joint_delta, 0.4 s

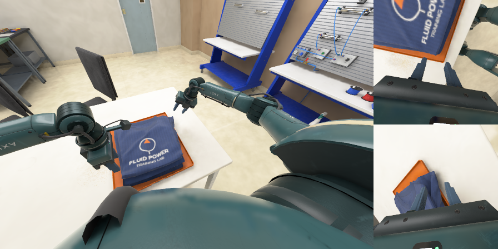R joints 61 37 -63 64 -103 61 43, 638 -239 107, 35 33 -88, -33 -83 -44, 44. L joints 88 35 -96 114 -94 84 -10, 392 102 179, 1 0 -100, -100 -1 -1, 44. Torso joints 402. Base. Camera 102 -34 581, 62 -30 -72, -43 -90 0

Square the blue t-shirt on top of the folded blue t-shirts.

R444510534495542397353500 B500500500
